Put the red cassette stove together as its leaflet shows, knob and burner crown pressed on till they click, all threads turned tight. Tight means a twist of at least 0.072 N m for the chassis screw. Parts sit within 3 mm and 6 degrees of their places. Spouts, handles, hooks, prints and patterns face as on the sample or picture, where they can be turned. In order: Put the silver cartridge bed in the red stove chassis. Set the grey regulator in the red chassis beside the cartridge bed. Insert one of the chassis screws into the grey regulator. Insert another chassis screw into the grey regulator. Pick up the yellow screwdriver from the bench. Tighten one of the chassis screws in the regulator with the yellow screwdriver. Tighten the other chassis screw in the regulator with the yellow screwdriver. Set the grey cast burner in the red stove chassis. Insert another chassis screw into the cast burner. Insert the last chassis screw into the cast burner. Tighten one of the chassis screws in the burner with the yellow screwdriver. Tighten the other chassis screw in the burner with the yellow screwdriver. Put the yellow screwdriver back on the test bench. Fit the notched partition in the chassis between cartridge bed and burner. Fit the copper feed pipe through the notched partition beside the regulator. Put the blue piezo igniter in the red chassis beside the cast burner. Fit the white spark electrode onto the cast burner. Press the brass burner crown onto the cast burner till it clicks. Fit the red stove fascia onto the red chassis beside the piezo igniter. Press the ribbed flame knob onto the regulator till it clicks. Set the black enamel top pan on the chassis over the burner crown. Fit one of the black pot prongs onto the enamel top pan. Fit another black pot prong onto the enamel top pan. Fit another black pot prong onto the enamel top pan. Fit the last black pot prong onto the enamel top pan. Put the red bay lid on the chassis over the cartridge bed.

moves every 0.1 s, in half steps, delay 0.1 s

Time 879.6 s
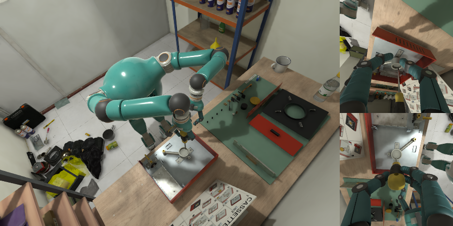C556 R491674334500600501418500557022t500479644i512517646m488520646e421635345 L504700366485593467589498454042t500515646i512485647m488426646e548667447

R491498490502412499500
R491500490500414500500e491502490
R489500491500414500500
R489498493502414499500
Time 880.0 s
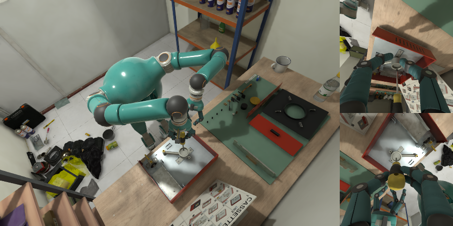C556 R489674332500600500400500494022t500479644i512517646m488520646e419636342 L504700366485593467589498454042t500515646i512485647m488426646e548667447

R491500490503414501500
R491500490501412502500
R489500491503414501500
R489500491502414499500
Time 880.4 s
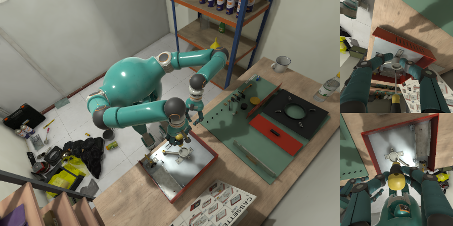C556 R487674330499600500419499441022t500479644i512517646m488520646e418638340 L504701366485593467589498454042t500515646i512485647m488426646e548667447

R491500490502412499500
R491500492501412502500
R491498490501414502500e492504494
R489498491502414499500e489502491
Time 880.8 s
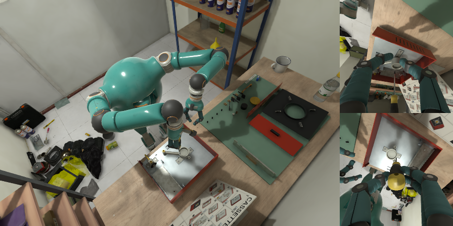C556 R485674328499600500480499402022t500479644i512517646m488520646e416640337 L504700366485593467589498454042t500515646i512485647m488426646e548667447

R489500491502414499500e488506489
R491510492500420500500
R491520492501430502500
R494538496501450502500
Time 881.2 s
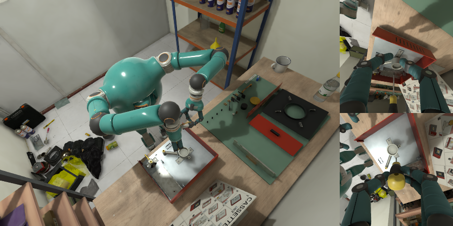C556 R482676326499600499541499409022t500479644i512517646m488520646e414643334 L504700366485593467589498454042t500515646i512485647m488426646e548667447

R497554497502470499500
R499552498502486499500
R498538501500496500500
R499520503
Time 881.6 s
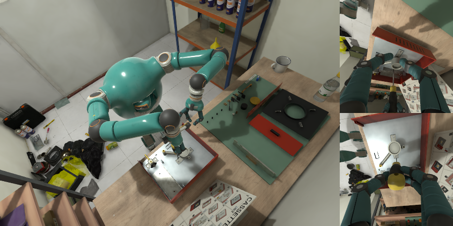C556 R482685325499600499558500419022t500479644i512517646m488520646e412647331 L504700366485593467589498454042t500515646i512485647m488426646e548667447

hold
hold
hold
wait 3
R500504500
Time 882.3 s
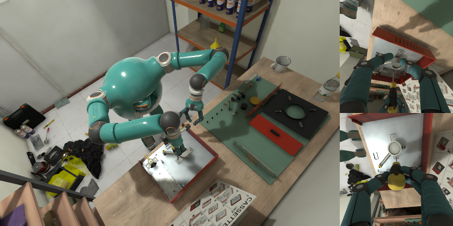C556 R482688326499600499558500419022t500479644i512517646m488520646e411648330 L504700366485593467589498454042t500515646i512485647m488426646e548667447

R497508499501500497500
R495512497
R495510497501500497500
R498506501
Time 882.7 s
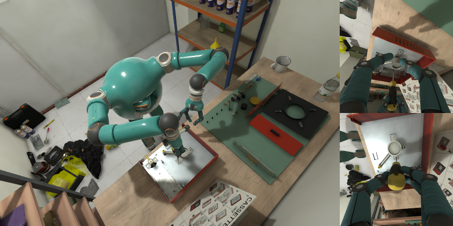C556 R481690325500600500558500419022t500479644i512517646m488520646e410649329 L504700366485593467589498454042t500515646i512485647m488426646e548667447

hold
hold
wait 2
R498500501
R498502501
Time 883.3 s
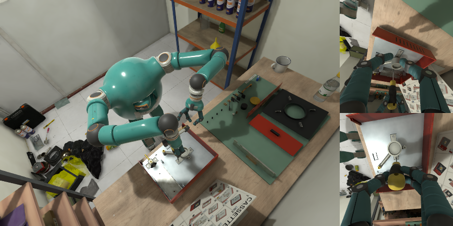C556 R481690326501600500558500419022t500479644i512517646m488520646e409649328 L504700366485593467589498454042t500515646i512485647m488426646e548667447

R500506500
R500508500
R500508500501506502500
R500506500500514500500
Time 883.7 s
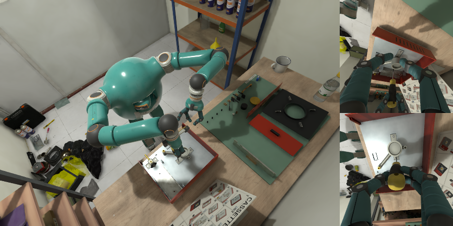C556 R481691326500600500557500418022t500479644i512517646m488520646e409650328 L504700366485593467589498454042t500515646i512485647m488426646e548667447

R500506500500526500500
R498506501500540500500e499490503
R500506500500572500500
R499506498500602500500
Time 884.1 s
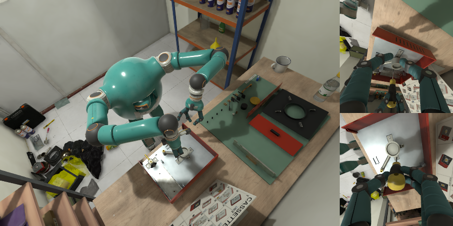C556 R481691326501600500526500404022t500479644i512517646m488520646e408648328 L504700366485593467589498454042t500515646i512485647m488426646e548667447

R497506499500614500500
R498506501498616501500
R500506500498616501500e497482509
R500506500500616500500
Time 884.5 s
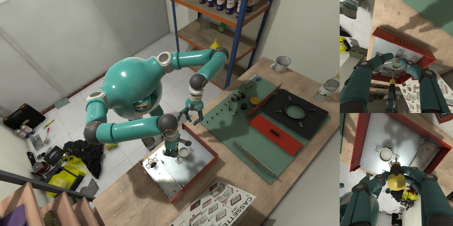C556 R480692326501600499445500417022t500479644i512517646m488520646e408645330 L504701366485593467589498454042t500515646i512485647m488426646e548667447

R500506500500618500500
R500506500500616500500e499482511
R500506500500616500500
R500506500498618501500
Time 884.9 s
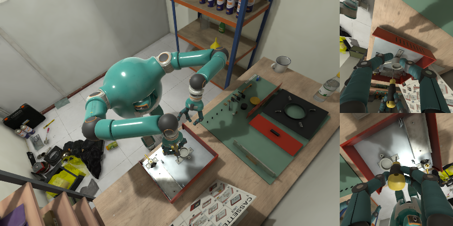C556 R480692326501600500402500478022t500479644i512517646m488520646e407642331 L504700366485593467589498454042t500515646i512485647m488426646e548667447

R500506500498618501500
R500506500500616500500e502480514
R500506500500618500500
R500506500498616501500
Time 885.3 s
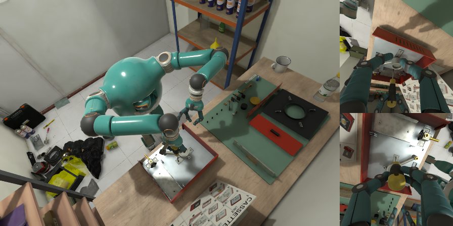C556 R481692326500600500428500569022t500479644i512517646m488520646e408637335 L504700366485593467589498454042t500515646i512485647m488426646e548667447

R500506500500616500500
R502508499500618500500
R500508500500618500500e506480519
R500508500498618501500
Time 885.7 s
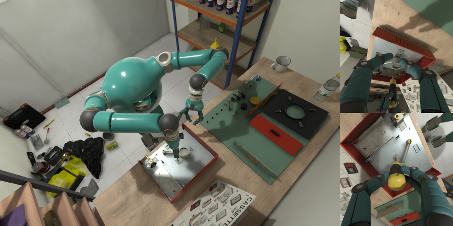C556 R481692326500600500507500600022t500479644i512517646m488520646e408633338 L504701366485593467589498454042t500515646i512485647m488426646e548667447

R499508498498616501500
R501508497500608500500
R499508498500568500500
R500508500500524500500
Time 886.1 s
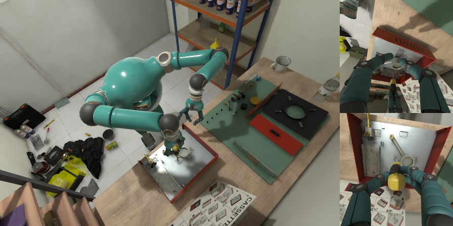C556 R481692326500600500571500571022t500479644i512517646m488520646e409630342 L504700366485593467589498454042t500515646i512485647m488426646e548667447

hold
Ri500468483m500468484
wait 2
R499502498501494502500
R499498498501486502500
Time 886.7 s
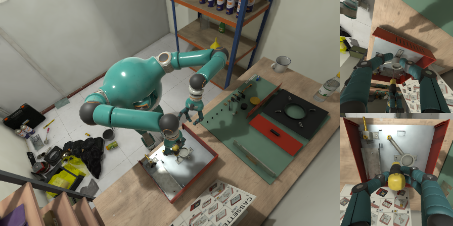C556 R481692326500600500572500569022t500479644i512517646m488520646e409630342 L504700366485593467589498454042t500515646i512485647m488426646e548667447

R500496500502482499500
R500494500502474499500
R498494501500444500500
R500496500500412500500
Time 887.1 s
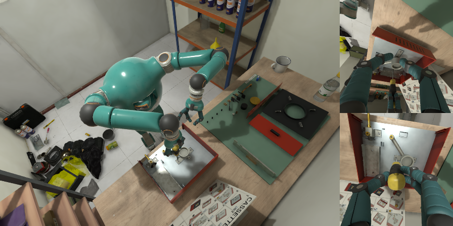C556 R481691326499600501557500582022t500479644i512517646m488520646e409631340 L504700366485593467589498454042t500515646i512485647m488426646e548667447

R500498500502396499500e498512486
R500500500503394501500
R501500502501392502500
R500500500502392499500
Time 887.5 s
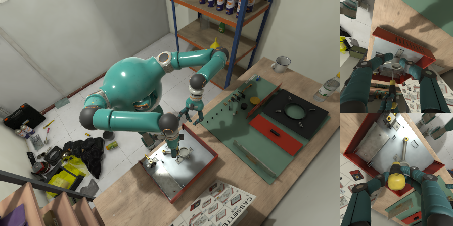C556 R481690326499600500483500599022t500479644i512517646m488520646e409634337 L504700366485593467589498454042t500515646i512485647m488426646e548667447

R498498501502392499500
R497500499501392502500
R500502500501392502500e501514491
R500500500503394501500
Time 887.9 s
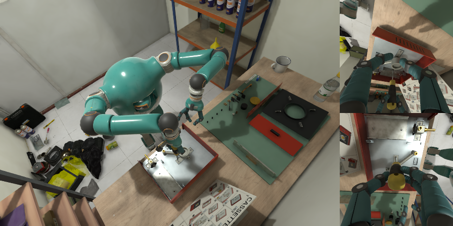C556 R480690326499600499416500555022t500479644i512517646m488520646e408638334 L504700366485593467589498454042t500515646i512485647m488426646e548667447

R500498500502394499500
R499500498502392499500
R500500500503392501500
R500500500502392499500e499512492
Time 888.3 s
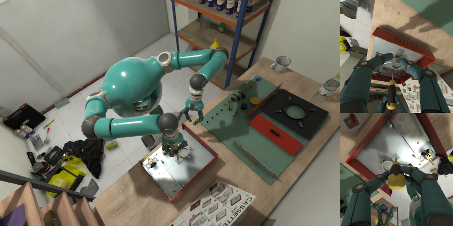C556 R480690326500600500403500477022t500479644i512517646m488520646e408642331 L504700366485593467589498454042t500515646i512485647m488426646e548667447

R500500500500392500500
R500500500500392500500
R502500499503392501500
R502500499503394501500
